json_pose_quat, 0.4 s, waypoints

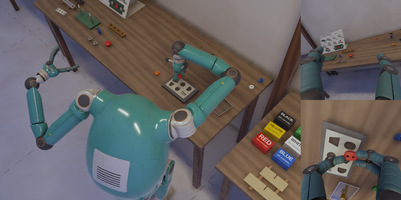R 462 -72 54, -1 0 -100, 100 -5 -1, 22, tips 0 -22 129, 12 18 131, -12 16 130. L 262 499 221, 96 -26 -7, -27 -89 -36, 126, tips 0 75 145, 12 -74 147, -12 -74 147. Base. Camera -547 -493 1445, 48 30 -82, 41 -91 -10
{"right": {"position": [0.462, -0.072, 0.054], "rotation": [0.001, -0.723, -0.691, 0.005], "gripper": 0.022, "thumb": [0.000, -0.022, 0.129], "index": [0.012, 0.018, 0.131], "middle": [-0.012, 0.016, 0.130]}, "left": {"position": [0.262, 0.499, 0.221], "rotation": [0.032, -0.695, 0.227, -0.681], "gripper": 0.126, "thumb": [0.000, 0.075, 0.145], "index": [0.012, -0.074, 0.147], "middle": [-0.012, -0.074, 0.147]}, "base": [0.000, 0.000, 0.000]}

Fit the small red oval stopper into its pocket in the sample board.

{"right": {"position": [0.460, -0.057, 0.039], "rotation": [0.001, -0.766, -0.643, 0.003], "gripper": 0.008, "thumb": [0.000, -0.018, 0.128], "index": [0.012, 0.015, 0.129], "middle": [-0.012, 0.014, 0.129]}}
